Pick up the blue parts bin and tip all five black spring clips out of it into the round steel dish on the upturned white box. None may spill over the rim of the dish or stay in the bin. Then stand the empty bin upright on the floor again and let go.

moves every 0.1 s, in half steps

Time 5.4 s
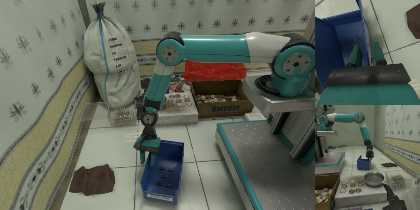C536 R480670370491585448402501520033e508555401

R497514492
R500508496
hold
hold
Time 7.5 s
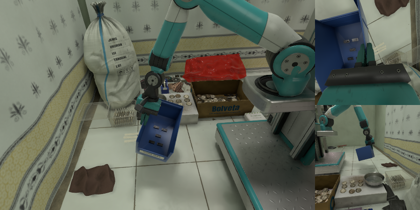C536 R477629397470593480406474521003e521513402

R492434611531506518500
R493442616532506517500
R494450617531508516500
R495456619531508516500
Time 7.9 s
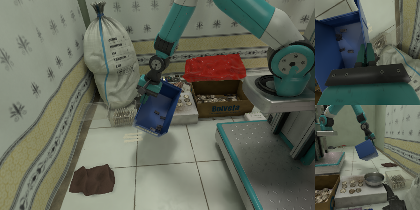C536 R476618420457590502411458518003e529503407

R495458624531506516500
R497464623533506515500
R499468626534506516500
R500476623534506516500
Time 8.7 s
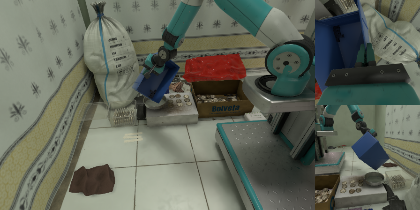C536 R477609471441567545424435498003e536506424

R512502613536506515500
R513508596532506513500
R512508575528506511500
R509506551521504508500
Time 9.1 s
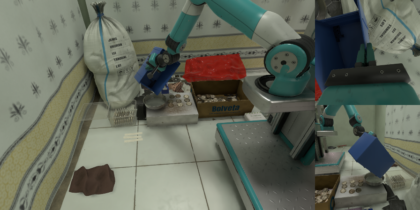C536 R480611490437551559430430486003e537515433

R508506531515502505500
R502502515
hold
hold
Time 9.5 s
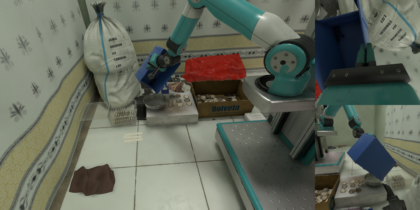C536 R480611493437547562431429484003e538518436

hold
R501500494507500500500
R502504489511498502500
R503512482518496505500
R502516480524494508500
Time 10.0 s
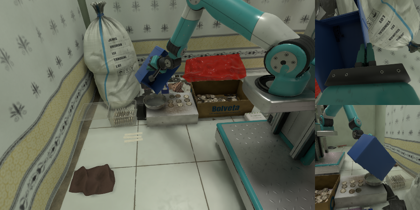C536 R481612491436544563432429480003e536520436

R501520478528494511500
R501520478528494511500
R504516476525494510500
R508514476523496509500
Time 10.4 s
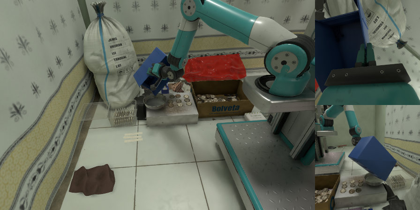C536 R481617486430525567440430462003e532529437

R512512478519498507500
R511512476518496505500
R511510476516496506500e499528510
R512510478517496508500e508532521
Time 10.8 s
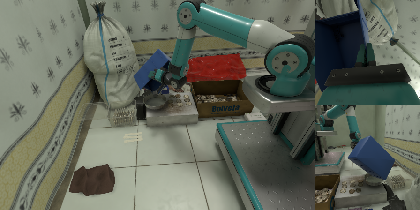C536 R483619481427513567444432453003e529536436

R513506483517500508500
R510506479516498506500
R512506481514498508500
R509508477516498506500
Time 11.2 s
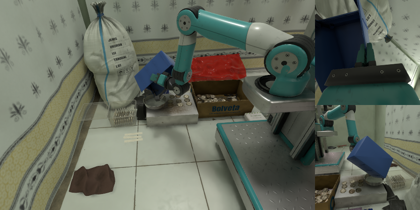C536 R486621477426502567448434445003e529542438

R512510481516498506500
R510510479516498506500
R510510479517498508500
R512510478518500510500
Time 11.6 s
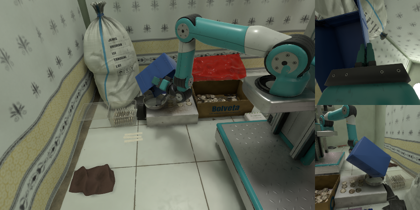C536 R488623473426492566452438438003e528549438

R513512475518498510500
R514512477517498508500
R512510481516498506500
R508506486512500504500
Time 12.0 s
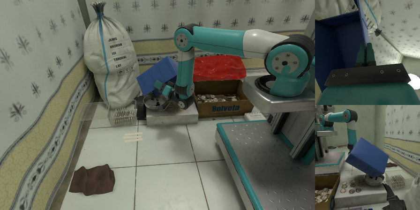C536 R491626468426480564456442431003e527558437

R503502493507500503500
hold
hold
R500498500504500500500
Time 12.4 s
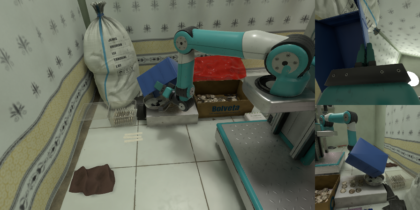C536 R491626467426478564457443430003e526559437

hold
hold
R492488505496500498500
R481474512489498493500
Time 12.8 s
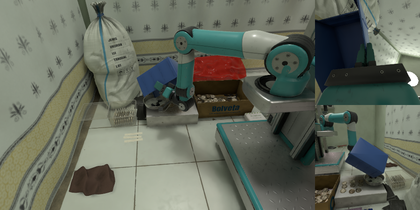C536 R491626467426479564457442431003e526558437

R467452519480496487500
R458438520471496480500
R453430508461496475500
R455432488454494472500
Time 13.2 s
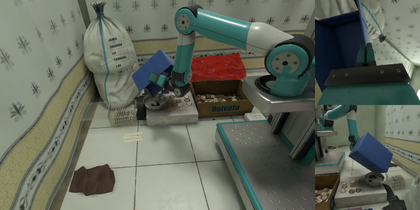C536 R483615471423503564451433444003e527536434

R464444466453494471500
R470452445454494468500
R482466426454496468500
R488476413455496470500
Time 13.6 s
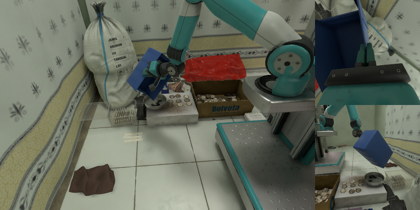C536 R476606460425541552438429467003e532510421

R494490400455496470500
R496500393457498470500
R500508388457498470500
R503516385459498472500
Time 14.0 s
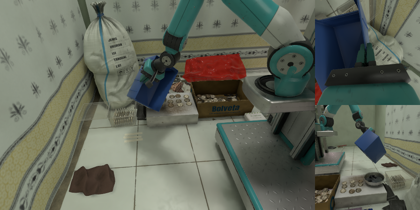C536 R475605439437570533424436489003e534498409

R506524383459498472500
R506532383461500472500
R507538384461500472500
R507544387461498472500
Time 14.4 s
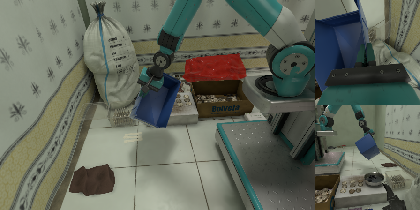C536 R476611415452587509413451506003e533497401

R509552390461498475500
R509560390461498475500
R507568396460498474500
R506576401461498472500
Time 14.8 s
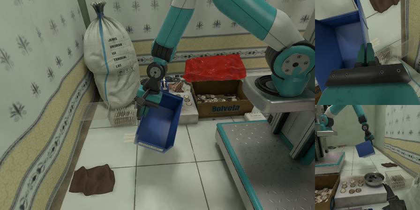C536 R478623393468593482406471517003e525505398

R507584410462498474500
R508594419463498476500
R507602432467498478500
R505606445471498480500
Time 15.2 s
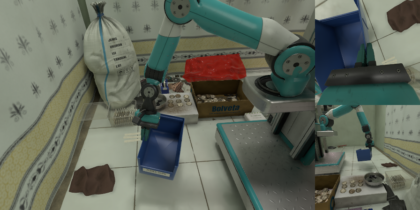C536 R479641376484589458402492521003e514525399

R503602460479498485500
R503600472486500490500
R501584483
R502570489
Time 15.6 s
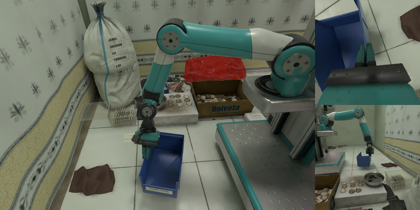C536 R479659370490585449402501520003e508546400

R501552497499500498500
R502540499
R500526500
R502514499
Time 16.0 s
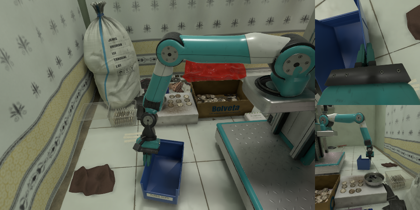C536 R479670369491585448402501520003e508555400

R501504502
R501502502
hold
R500498500499500498500
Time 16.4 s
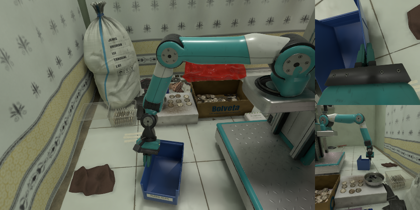C536 R479671369491585448402502520003e508556400

hold
hold
R500500500500500500530
hold
hold
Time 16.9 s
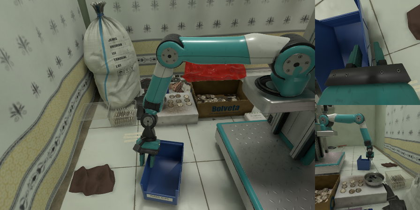C536 R479671369491585448402502520033e508556400

hold
R501500502499500498514
R502490506
R504476514500500500509
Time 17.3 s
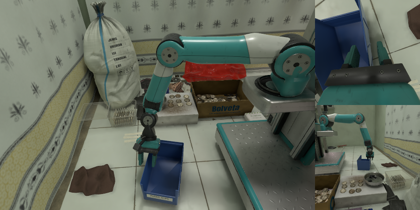C536 R479669370491585448402502520055e508556400

R503452524
R505432535500500500510
R506414539
R506406536500500500509
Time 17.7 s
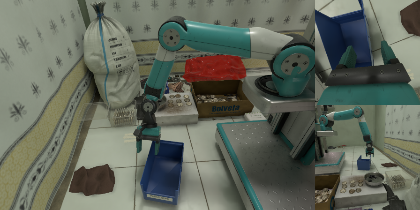C536 R481655377491585448402502520074e510544405

R504398533
R504398528500500500510
R502406522
R503416517499498498509
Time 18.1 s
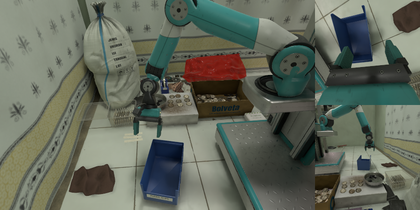C536 R481635382490585448402501521093e516525408

R503436512
R502458506
R499480503500500500500
hold
